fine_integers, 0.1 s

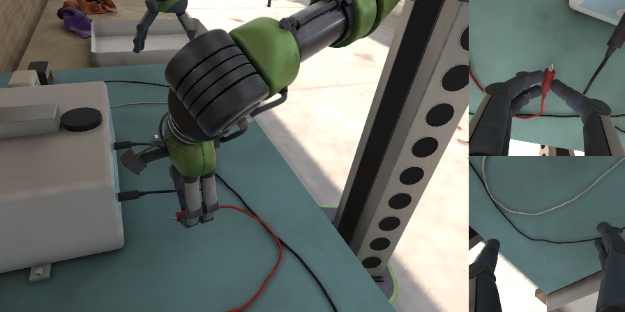R 532 40 137, 3 2 -100, 98 -17 2, 126, tips 0 -75 146, 12 74 147, -12 74 147. L 427 486 57, 0 0 -100, 50 -86 0, 7, tips 0 12 145, 12 -11 146, -12 -13 147. Base. Camera 378 843 412, -2 -81 -58, -100 -2 6
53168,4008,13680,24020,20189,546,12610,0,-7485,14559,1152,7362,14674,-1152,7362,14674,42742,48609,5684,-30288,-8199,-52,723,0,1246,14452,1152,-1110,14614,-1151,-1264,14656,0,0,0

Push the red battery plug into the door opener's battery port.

53182,3983,13672,24018,20188,563,12610,0,-7483,14560,1151,7360,14675,-1151,7360,14675,45570,43449,7797,-30513,-7686,-72,0,0,-57,13876,1152,-12,14123,-1152,40,14147,10,6,-1
